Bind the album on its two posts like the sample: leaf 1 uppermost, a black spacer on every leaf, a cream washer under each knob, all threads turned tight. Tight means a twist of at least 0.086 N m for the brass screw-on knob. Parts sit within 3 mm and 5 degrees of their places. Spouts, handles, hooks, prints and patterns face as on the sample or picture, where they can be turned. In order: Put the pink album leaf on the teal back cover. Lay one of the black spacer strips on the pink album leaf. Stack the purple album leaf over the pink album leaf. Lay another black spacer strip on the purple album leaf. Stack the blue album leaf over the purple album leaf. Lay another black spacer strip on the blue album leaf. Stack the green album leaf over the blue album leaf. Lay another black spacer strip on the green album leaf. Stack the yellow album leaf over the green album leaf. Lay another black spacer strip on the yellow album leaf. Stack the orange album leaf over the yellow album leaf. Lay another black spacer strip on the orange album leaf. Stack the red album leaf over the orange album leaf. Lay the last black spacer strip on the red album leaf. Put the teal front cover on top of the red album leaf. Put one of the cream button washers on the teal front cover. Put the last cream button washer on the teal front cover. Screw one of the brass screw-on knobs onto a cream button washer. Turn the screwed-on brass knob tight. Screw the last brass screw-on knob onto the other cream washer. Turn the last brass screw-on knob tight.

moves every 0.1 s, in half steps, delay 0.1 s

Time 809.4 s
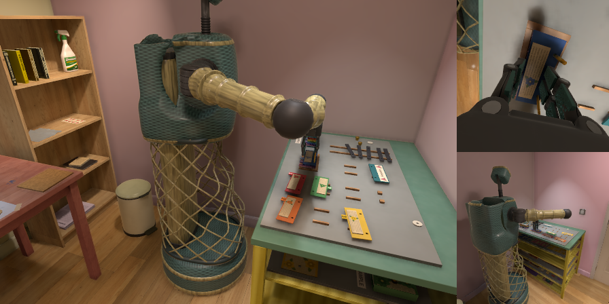C525 R595642550500600500595500468039e545566441

R517428508e513464505
R533436514500498500500e522468518
R558456525500496500500e537474532
R576480533500494502500e550490541
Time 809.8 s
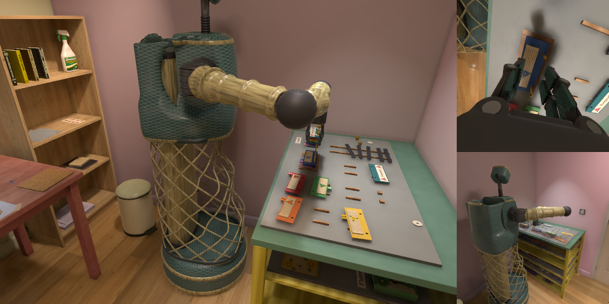C525 R600628552500600500595500469039e547559443

R591490539500492500500e559494554
R597496542500490500500
R600498543500490498500
R602500546499490498500e560510566
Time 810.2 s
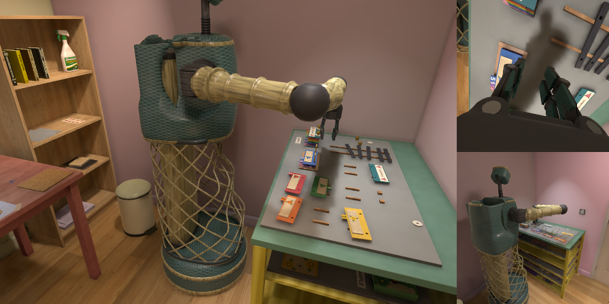C525 R620626560499600500597501475039e560557454

R602502544499490498500e557518568
R600506543500490498500e554512571
R593514540500490498500e549508568
R582528535500492498500e542516564
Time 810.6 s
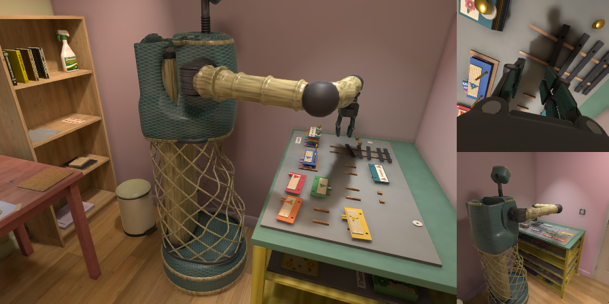C525 R642627570499600500598501482039e572559469

R564548526e529528548
R543566519e520536536
R524566510e513532524
R510552502e504526509
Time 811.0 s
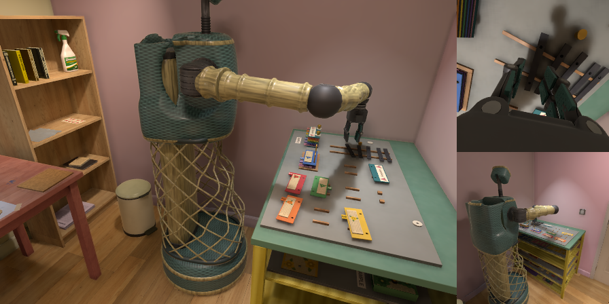C525 R654638575499600500599501485039e579563481

R504530501e500518502
hold
hold
hold
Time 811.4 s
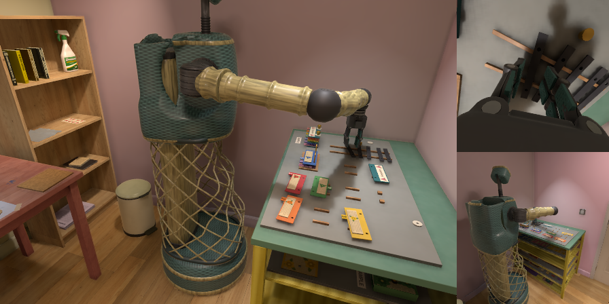C525 R655643576500600500599500485039e580568482

hold
hold
R499500498
hold
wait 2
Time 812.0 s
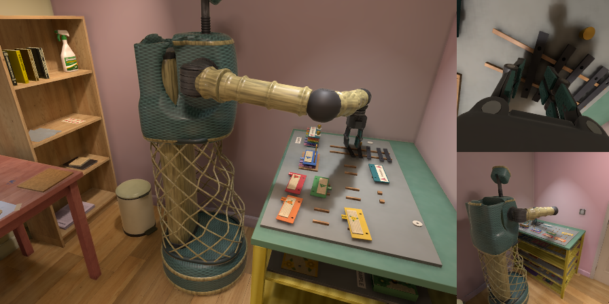C525 R655643575500600500599500485039e580568482

hold
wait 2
R500506502500498500486
R501512504
R501520504
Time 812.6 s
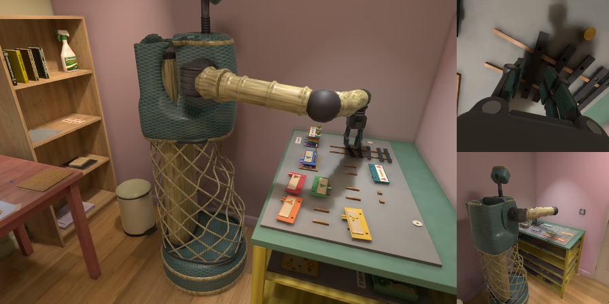C525 R655644575500600500599500485036e580568482

R500526502
R498524501
R500516500
R500508500e501510502
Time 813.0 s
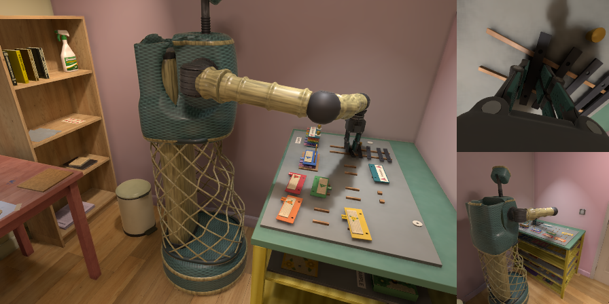C525 R655649576500600500599500485025e580570483

hold
hold
hold
R500500502500500500483
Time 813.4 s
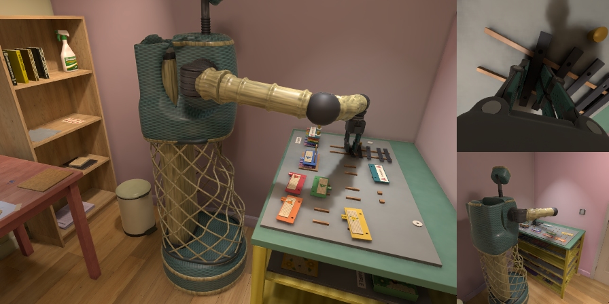C525 R655650576500600500599500485025e580571483

hold
hold
hold
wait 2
R500486500
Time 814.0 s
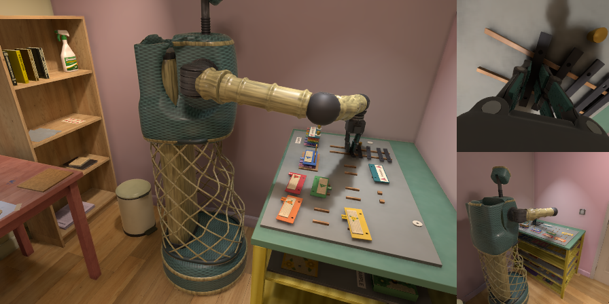C525 R655650576500600500599500485017e580571483

R498468500
R498440500e496472491
R494422499e495466488
R483420492500502500500e494460484
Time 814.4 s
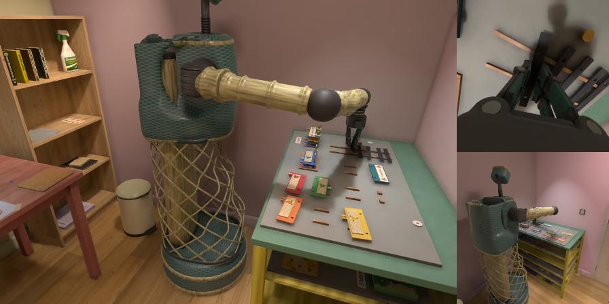C525 R655641576500600500599500485017e580567482

R469432484500504500500
R451450473500506500500e476472457
R433464465500508502500e464484444
R416484457500510502500e455494433
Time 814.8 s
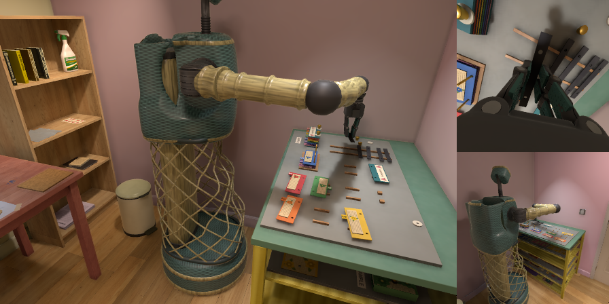C525 R647628571501600500598499482017e576559475

R409494453500510502500e446494429
R403502449500510502500e442500426
R401502449500512502500
R403500449500512502500e435498428
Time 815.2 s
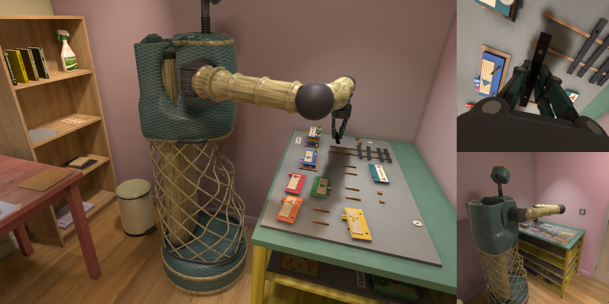C525 R627626561501600500597499474017e565558460

R403502451501510502500
R411508453501506502500
R424516458500504502500e444510451
R449522473
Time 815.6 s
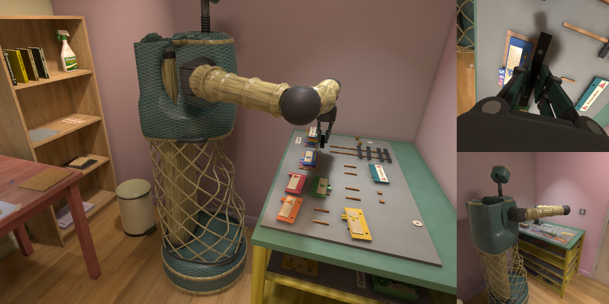C525 R607627550501600500595499468017e551557446

R474524487
R492516498
R498506501
hold
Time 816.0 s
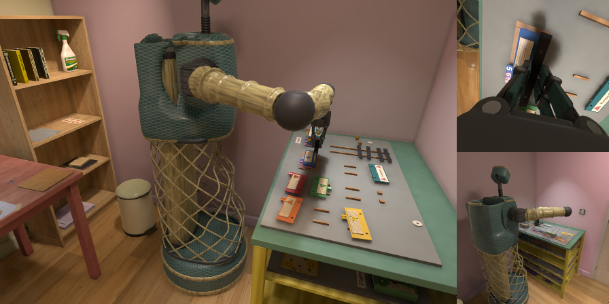C525 R602631548500600500595500468017e546560441

hold
hold
hold
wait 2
R500506502
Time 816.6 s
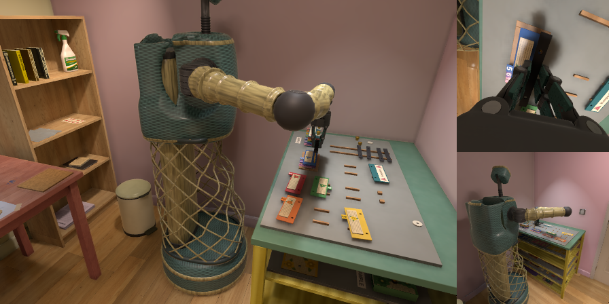C525 R602631548500600500595500468017e545560441

R501514502
R501520502
R500524500
R500538500e500522500
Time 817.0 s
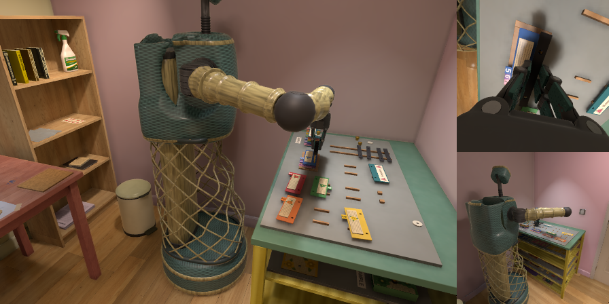C525 R602634548500600500595500468017e546560442

R500548500e501530502
R500544500e501524502
R500530500e500518502
R500514502e501506502
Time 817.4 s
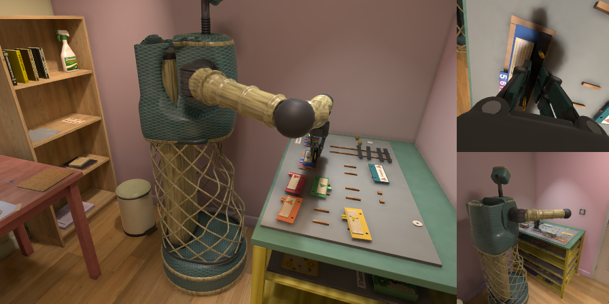C525 R602642548500600500595500468017e546565442

Re500502500
hold
hold
R500500500500500500526
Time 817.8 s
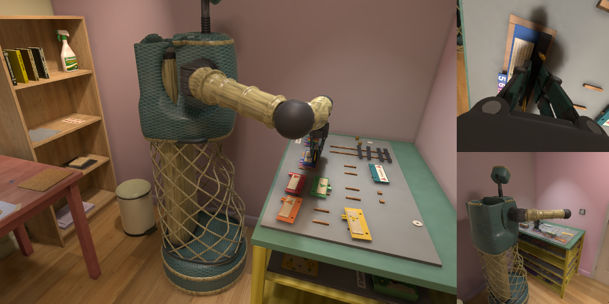C525 R602644548500600500595500468017e546566442

hold
hold
hold
R500498502
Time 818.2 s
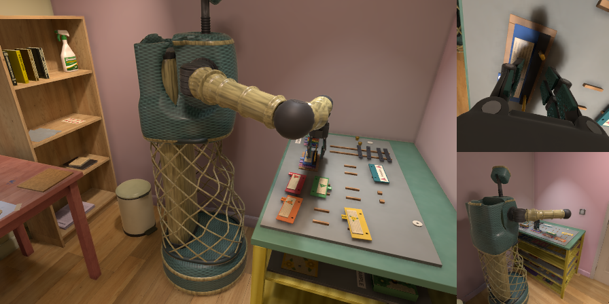C525 R602644548500600500595500468043e546566442

R500486502
R500472500
R499450496e493478494
R497432489500504500500e486472488
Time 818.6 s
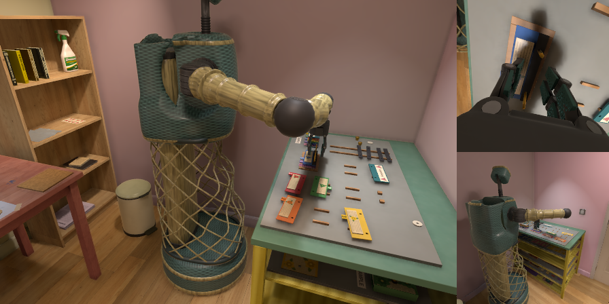C525 R602640548500600500595500468043e546565442

R496434476500518500500
R493450463500534502500
R495466455500548502500e464486472
R492484457500558500500e461498474
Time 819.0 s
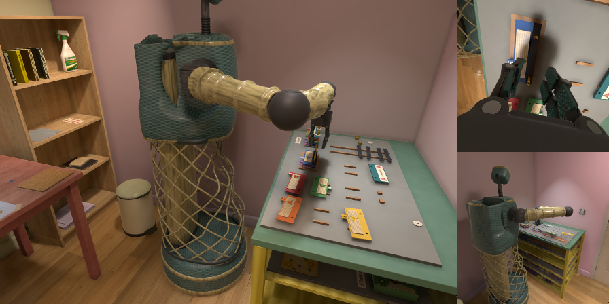C525 R601627541500600500587500451043e541558438

R494494457500568500500e461498474
R494498459500574500500e466502479
R495498462500574500500e466504479
R493500461500574500500e469500484
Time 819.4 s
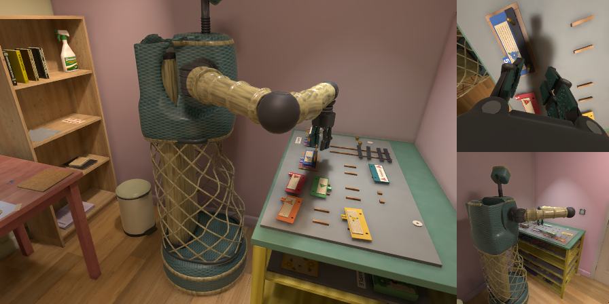C525 R600626533500600500558500418043e533558433

R493502461500576502500e467502482
R495500462500576500500e467502482
R495500462500576500500e467502482
R493498461500576500500e465500483
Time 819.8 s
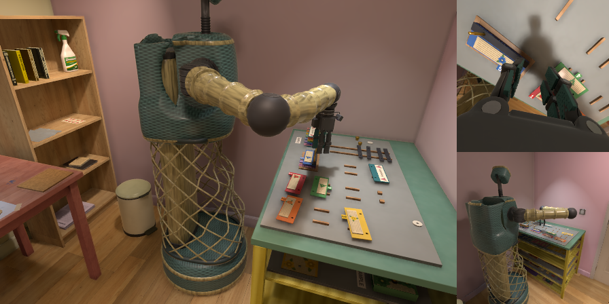C525 R599626524500600500498500400043e526559429

R493500463500574500500e465502483
R495500462500574500500e467502484
R495500462500576500500e468500486
R493498461500576500500e467500486
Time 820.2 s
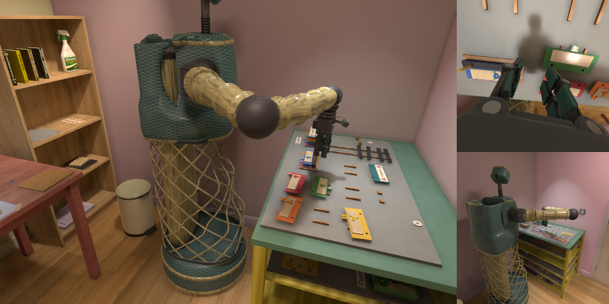C525 R597626515500600500444500417043e518559425

R493498463500574500500e468500488
R493500461500574500500e468500488
R495502462500576500500e468502488
R495502462500576500500e466502487
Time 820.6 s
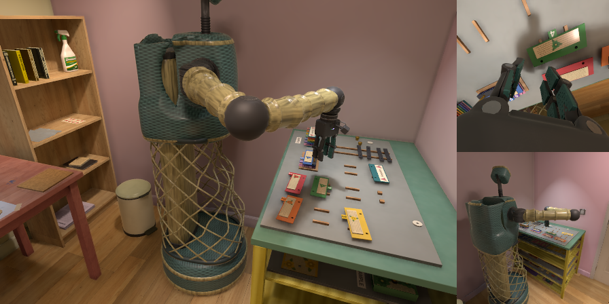C525 R596626506500600500408500460043e511559422

R493506461500574500500e467504490
R494512459500572500500e467504490
R492522457500566500500e469508492
R493534455500558500500e469512492
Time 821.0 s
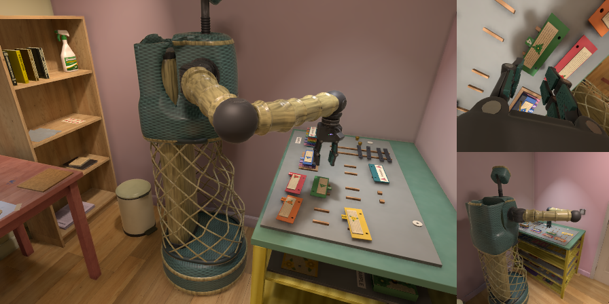C525 R595628497500600500401500514043e504560420

R495552462500538500500e475518494
R497562472500520500500e483522496
R498554485
R499538496
